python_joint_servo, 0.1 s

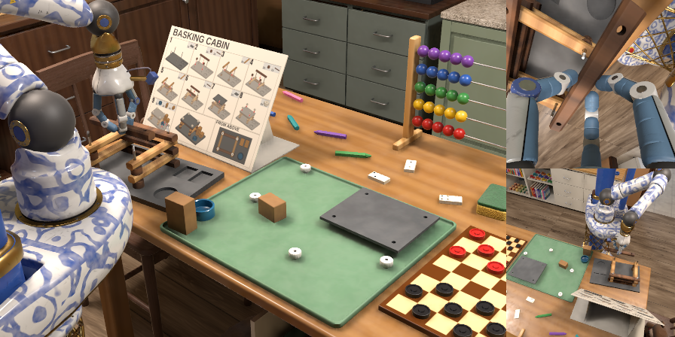R joints -83 55 -91 132 62 67 148, 377 74 180, 2 -2 -100, -98 20 -2, 20, tips 0 -25 147, 11 9 145, -12 9 144. Torso joints 533. Base. Camera -786 -801 840, 79 37 -48, 41 -91 -4
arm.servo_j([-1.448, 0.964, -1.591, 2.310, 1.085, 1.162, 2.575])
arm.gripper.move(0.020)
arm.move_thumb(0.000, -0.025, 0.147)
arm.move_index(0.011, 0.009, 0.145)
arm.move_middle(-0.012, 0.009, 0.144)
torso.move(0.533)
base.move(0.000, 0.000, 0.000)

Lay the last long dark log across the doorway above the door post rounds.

arm.servo_j([-1.481, 0.998, -1.536, 2.225, 1.124, 1.179, 2.686])
arm.gripper.move(0.006)
arm.move_thumb(0.000, -0.018, 0.144)
arm.move_index(0.009, 0.004, 0.143)
arm.move_middle(-0.010, 0.006, 0.144)
